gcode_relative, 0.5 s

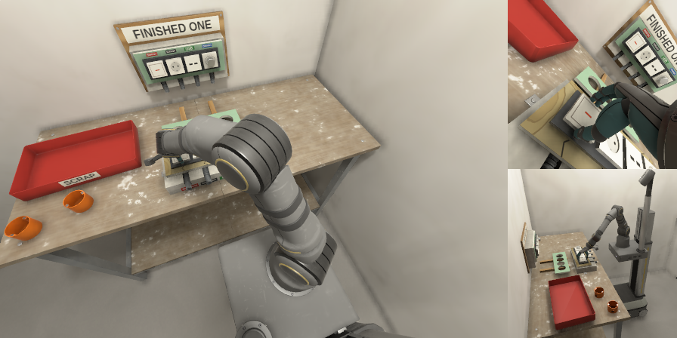R 519 230 87, 8 0 -100, 100 -1 8, 52, tips 13 8 105, 19 72 105, 5 73 105. Base. Camera 7 135 641, 54 -20 -82, -34 -94 0

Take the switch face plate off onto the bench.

G91 G1 X3.4 Y-16.3 Z32.4 A-0.3 B3.5 C-0.1 S38.0
M100 (thumb) -3.5 -20.4 12.6
M100 (index) 1.1 12.2 4.0
M100 (middle) 0.6 11.3 5.2
